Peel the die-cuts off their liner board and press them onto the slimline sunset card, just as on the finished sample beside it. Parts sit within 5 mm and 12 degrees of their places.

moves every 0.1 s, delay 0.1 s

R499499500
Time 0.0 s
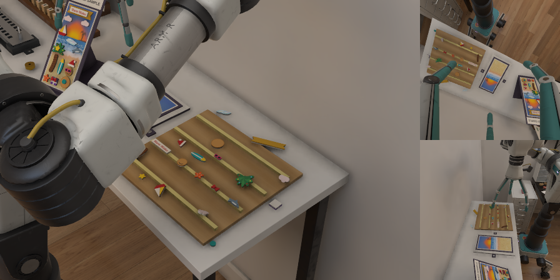C541 R446654524500600500442500581175t500404700i583548700m417548700e506596455

R499500500
hold
Re501499500
hold
Re501494499
Re501493499
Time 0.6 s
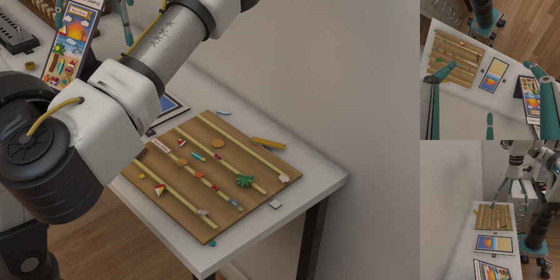C541 R446654524500600500442500581175t500404700i583548700m417548700e506595455

Re501491499
Re502491499
Re502490499
Re502489499
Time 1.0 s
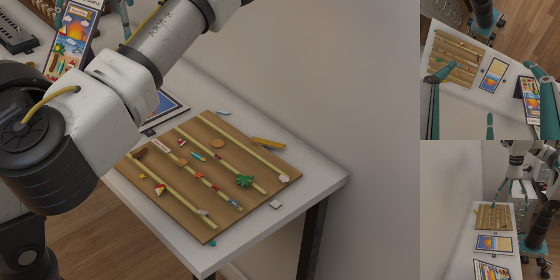C541 R446654524500600500442500581175t500404700i583548700m417548700e507592455

Re502488499
Re502487499
Re502487500
Re502486500
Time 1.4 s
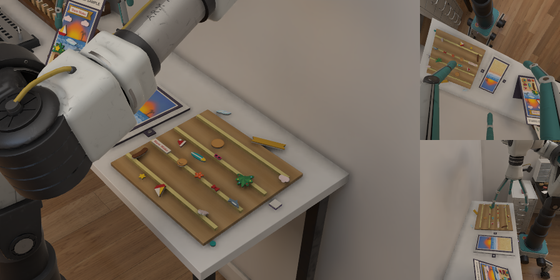C541 R446654524500600500442500581175t500404700i583548700m417548700e507588455

Re502486500
Re502487500
Re502488501
Re502488501
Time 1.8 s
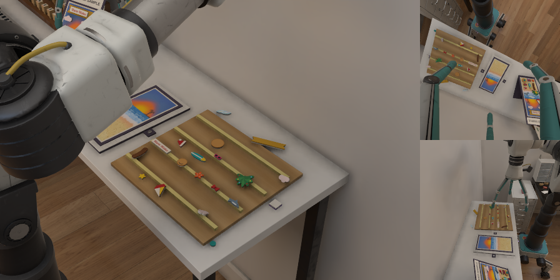C541 R446654524500600500442500581175t500404700i583548700m417548700e507583455

Re502486501
R498500499e502486501
Re501485501
Re501488501
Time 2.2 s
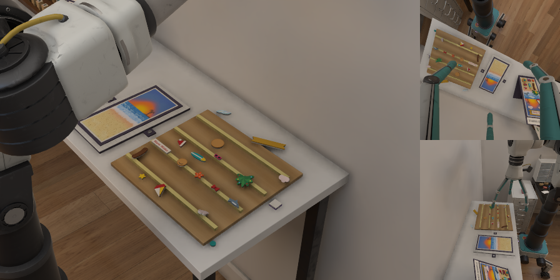C541 R446654524500600500442500581175t500404700i583548700m417548700e508579455

Re501489501
Re501489501
Re501489501
Re501489501
